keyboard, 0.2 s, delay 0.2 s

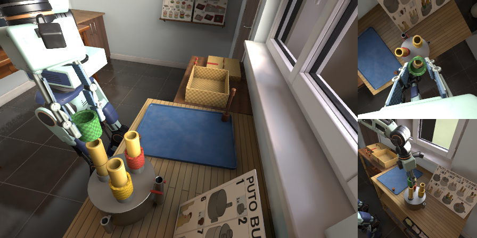R -185 254 278, 17 98 -10, -49 -1 -87, 50. Base. Camera 586, 4 66 75, 100 -6 0

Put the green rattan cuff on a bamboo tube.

> f14 e1 x10
